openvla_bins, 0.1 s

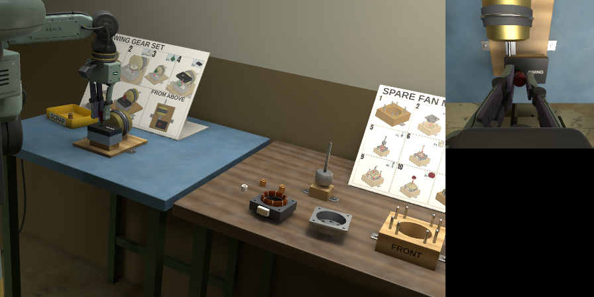R -341 -102 1460, -11 93 34, 87 25 -43, 18. Base. Camera 554, 10 -93 -34

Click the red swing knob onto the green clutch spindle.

128 130 129 128 128 128 1 128 128 128
